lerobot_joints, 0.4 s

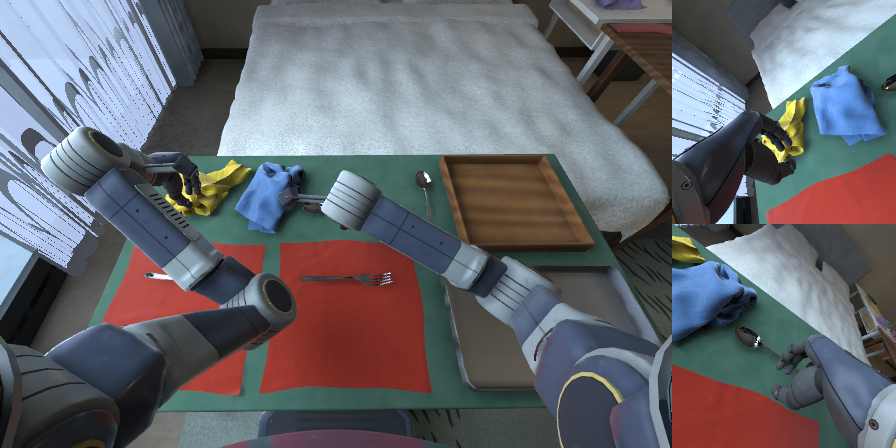R joints 16 42 -72 101 7 -97 65, 453 -20 862, 1 -1 -100, 99 -10 1, 23, tips 15 28 125, 23 65 125, 6 66 125, -10 40 66, -21 39 60. L joints -24 40 57 109 -13 -101 -40, 465 299 922, 0 0 -100, -100 -1 0, 20, tips 15 -30 125, 24 -64 126, 6 -64 125, -10 -40 66, -22 -39 60. Torso joints 550. Base. Head 0 57. Camera 74 0 1402, 56 0 -83, 0 -100 0
{"right_j1.pos": 16.2, "right_j2.pos": 41.9, "right_j3.pos": -71.9, "right_j4.pos": 100.7, "right_j5.pos": 7.4, "right_j6.pos": -97.1, "right_j7.pos": 64.8, "right_grip.pos": 24, "right_thumb_x.pos": 15.0, "right_thumb_y.pos": 27.8, "right_thumb_z.pos": 124.5, "right_index_x.pos": 23.5, "right_index_y.pos": 65.4, "right_index_z.pos": 125.3, "right_middle_x.pos": 5.8, "right_middle_y.pos": 65.7, "right_middle_z.pos": 125.0, "right_ring_x.pos": -10.0, "right_ring_y.pos": 39.8, "right_ring_z.pos": 66.3, "right_little_x.pos": -21.4, "right_little_y.pos": 39.3, "right_little_z.pos": 59.6, "left_j1.pos": -24.2, "left_j2.pos": 39.6, "left_j3.pos": 56.8, "left_j4.pos": 109.4, "left_j5.pos": -12.9, "left_j6.pos": -100.5, "left_j7.pos": -40.5, "left_grip.pos": 20, "left_thumb_x.pos": 15.0, "left_thumb_y.pos": -29.7, "left_thumb_z.pos": 124.5, "left_index_x.pos": 23.6, "left_index_y.pos": -64.2, "left_index_z.pos": 125.9, "left_middle_x.pos": 6.2, "left_middle_y.pos": -64.2, "left_middle_z.pos": 125.5, "left_ring_x.pos": -9.9, "left_ring_y.pos": -40.2, "left_ring_z.pos": 65.9, "left_little_x.pos": -21.6, "left_little_y.pos": -39.3, "left_little_z.pos": 59.6, "t1.pos": 549.8, "forward.pos": 0.0, "left.pos": 0.0, "turn_left.pos": 0.0, "pan.pos": -0.1, "tilt.pos": 57.2}

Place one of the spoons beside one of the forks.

{"right_j1.pos": 18.3, "right_j2.pos": 42.0, "right_j3.pos": -72.2, "right_j4.pos": 101.6, "right_j5.pos": 8.4, "right_j6.pos": -95.9, "right_j7.pos": 62.4, "right_grip.pos": 24, "right_thumb_x.pos": 14.9, "right_thumb_y.pos": 27.6, "right_thumb_z.pos": 124.2, "right_index_x.pos": 23.8, "right_index_y.pos": 65.5, "right_index_z.pos": 125.7, "right_middle_x.pos": 5.8, "right_middle_y.pos": 65.1, "right_middle_z.pos": 125.4, "right_ring_x.pos": -10.1, "right_ring_y.pos": 39.8, "right_ring_z.pos": 66.4, "right_little_x.pos": -21.2, "right_little_y.pos": 39.3, "right_little_z.pos": 59.6, "left_j1.pos": -24.9, "left_j2.pos": 39.4, "left_j3.pos": 56.7, "left_j4.pos": 109.5, "left_j5.pos": -13.1, "left_j6.pos": -100.3, "left_j7.pos": -39.9, "left_grip.pos": 22, "left_thumb_x.pos": 15.0, "left_thumb_y.pos": -28.7, "left_thumb_z.pos": 124.5, "left_index_x.pos": 23.6, "left_index_y.pos": -65.2, "left_index_z.pos": 125.9, "left_middle_x.pos": 6.1, "left_middle_y.pos": -64.7, "left_middle_z.pos": 125.5, "left_ring_x.pos": -9.9, "left_ring_y.pos": -40.1, "left_ring_z.pos": 66.0, "left_little_x.pos": -21.5, "left_little_y.pos": -38.7, "left_little_z.pos": 59.4, "t1.pos": 549.8, "forward.pos": -0.2, "left.pos": 0.0, "turn_left.pos": 0.0, "pan.pos": -0.1, "tilt.pos": 57.2}
